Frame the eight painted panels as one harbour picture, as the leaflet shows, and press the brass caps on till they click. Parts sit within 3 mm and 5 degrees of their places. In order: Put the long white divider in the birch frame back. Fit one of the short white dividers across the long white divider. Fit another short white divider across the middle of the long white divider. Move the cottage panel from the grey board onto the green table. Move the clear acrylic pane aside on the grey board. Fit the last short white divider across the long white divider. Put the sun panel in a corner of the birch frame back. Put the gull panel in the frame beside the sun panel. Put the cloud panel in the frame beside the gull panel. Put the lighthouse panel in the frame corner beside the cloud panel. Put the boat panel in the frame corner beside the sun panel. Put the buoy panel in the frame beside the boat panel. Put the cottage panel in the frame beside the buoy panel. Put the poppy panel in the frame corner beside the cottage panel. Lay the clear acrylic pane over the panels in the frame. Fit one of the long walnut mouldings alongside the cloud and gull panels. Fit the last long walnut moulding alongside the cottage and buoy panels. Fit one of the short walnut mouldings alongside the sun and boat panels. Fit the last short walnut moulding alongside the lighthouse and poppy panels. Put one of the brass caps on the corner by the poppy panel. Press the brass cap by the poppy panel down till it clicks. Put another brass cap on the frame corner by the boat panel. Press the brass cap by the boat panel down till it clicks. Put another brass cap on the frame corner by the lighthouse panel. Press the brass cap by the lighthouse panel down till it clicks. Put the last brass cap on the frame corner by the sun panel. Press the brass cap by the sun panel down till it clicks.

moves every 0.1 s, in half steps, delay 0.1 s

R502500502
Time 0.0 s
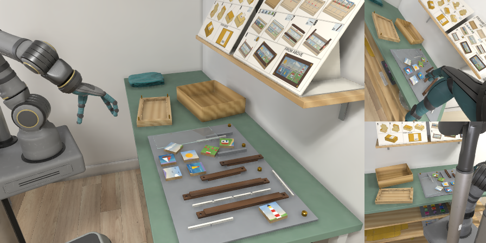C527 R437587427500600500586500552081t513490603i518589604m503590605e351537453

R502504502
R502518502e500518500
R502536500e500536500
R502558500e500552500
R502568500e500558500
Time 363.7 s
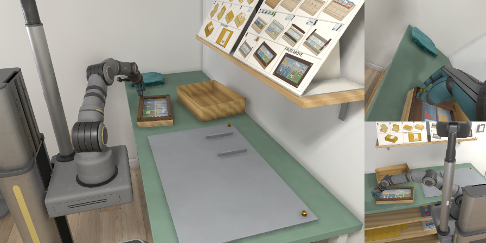C527 R439645612501600505528495596002t512530604i513550605m506537554e419582508

hold
hold
hold
Rt501509497i501490497
Rt500504499i500496499
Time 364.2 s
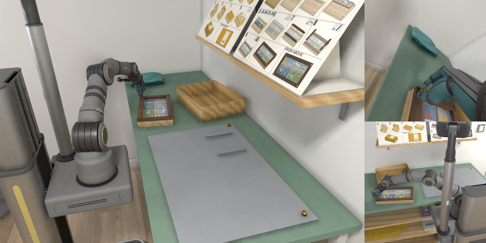C527 R439645612501600505528495596002t512530604i514550605m506538553e419582508

Rt500499500i500501500
Rt500499500
Rt500498500i500501500
Rt500498500i500501500
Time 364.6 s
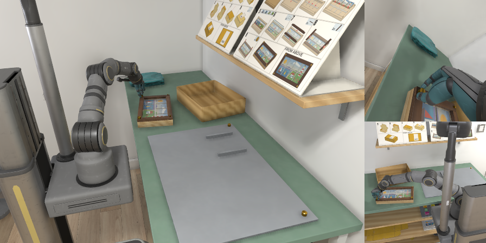C527 R439645612502600505528495596005t512528604i513553606m506538553e419582508

Rt500498500i500502500
Rt500498500
hold
Ri500500499
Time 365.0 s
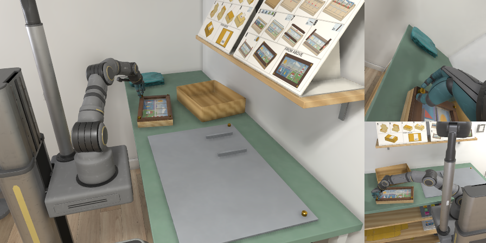C527 R439645612502600505528495596008t512526604i513554605m506538553e419582508

hold
R502492500
R502484500t501501500m499499509
R504480499t501504500i500498501
R504480497m500499507
R504486497t500504500i500496500
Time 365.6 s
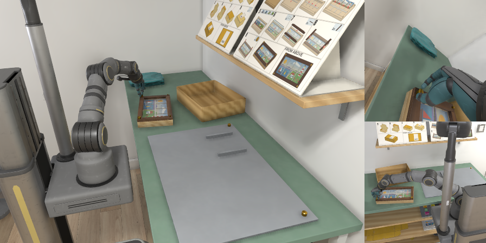C527 R439643612502600505528495596005t513528604i513554605m505537561e419582508

Rt500504500i500494500
R502500498t500504500i500494500
R502508498t500504500i501495500
R502514498t500504500i501494499
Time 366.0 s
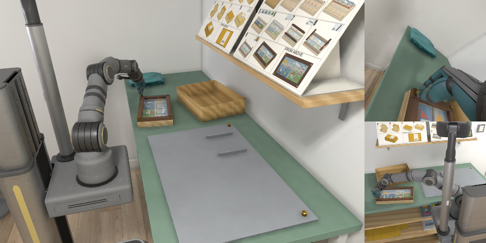C527 R439642612502600505528495596000t513532604i513548606m505536562e419582508

R502516500t500504500i500499500
R502520500t500505498i501493498
R502524500t501511495i502487495m500500498
Rt502517493i503481492m500500497
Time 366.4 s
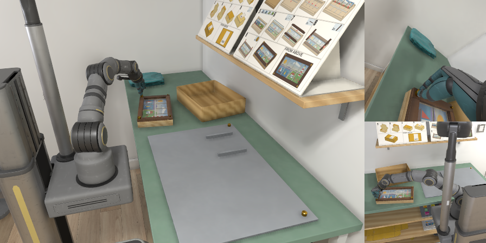C527 R439642612502600506528494596000t513534604i514545606m505536562e419582508

Rt502515494i503484493
Rt501509497i502489496m500500497
Rt500506498i500492497
hold
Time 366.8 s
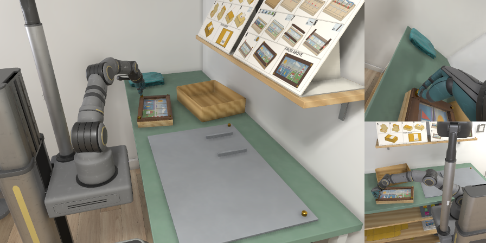C527 R439642612502600506528493596000t513535604i514545606m506536558e419582508

hold
R502510498
R503492495i501493498
R509464492t501502499i501498499m500500501
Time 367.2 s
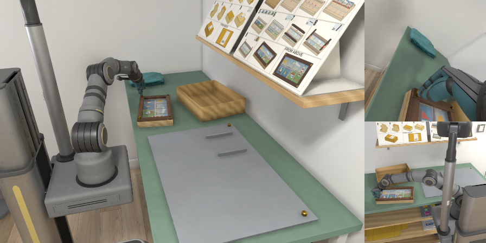C527 R439642612502600506528494596000t512534604i514544605m506536558e419582508

R522436484498502500500t500493500i499506500m500500503
R556430462498510500500t500487501i499513500m500500505
R594446435498520500500t500487501
R629472413498526500500i499508500
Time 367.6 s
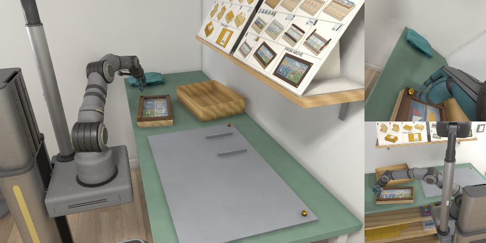C527 R443635609502600505530495595005t512527604i513552605m506536561e420579506

R649488397498530502500
R657496389498532502500t500499500
R661498387498534502500i500501500
R661498387498534500500
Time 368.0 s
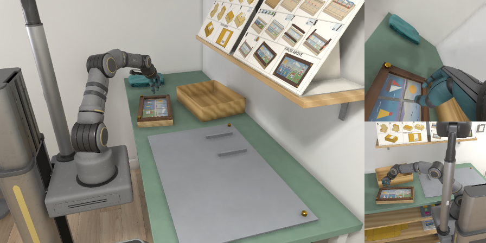C527 R464633595501600504544496590013t513521605i513557605m506536563e425571498

R663498386498534500500
R663500386498532500500
R663500386498532502500
R663500388498532502500
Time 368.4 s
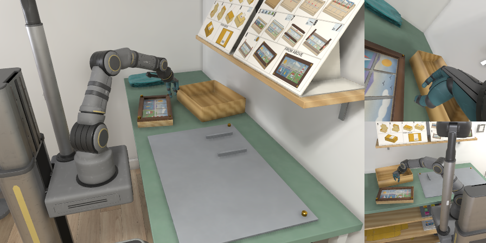C527 R488633578502600503559497581013t513521605i513558605m506536563e431567491

R663500388498534502500
R663500388496534501500
R663500386498534500500
R663498386498532500500e560526496
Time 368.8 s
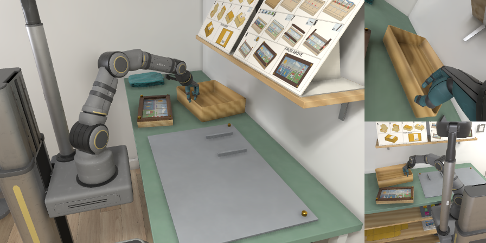C527 R512633561501600502572498570013t513521605i513558605m506536563e439567488

R663500386498532500500
R657498389498532500500
R648502395498530500500
R623518414498526500500
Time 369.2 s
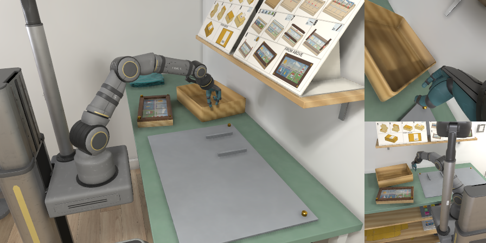C527 R536633545500600501582500557013t513521605i513558605m506536563e448571487

R592540433500520500500
R556564460
R529578479
R512576490
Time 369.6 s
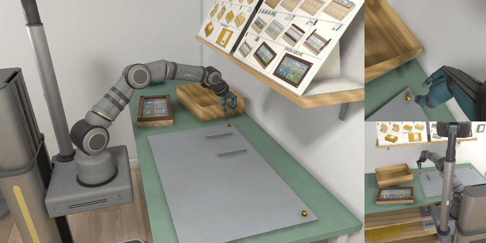C527 R549639535500600500588500548013t513521605i513558605m506536563e457578486

R505562495
R502540498
hold
hold
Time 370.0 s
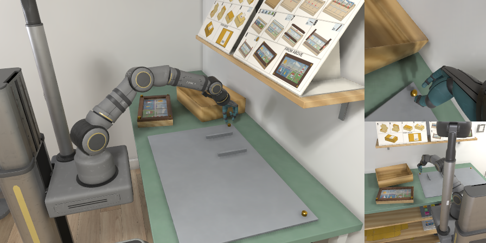C527 R550648534500600500588500548013t513521605i513558605m506536563e460581487

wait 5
R498498500
hold
hold
hold
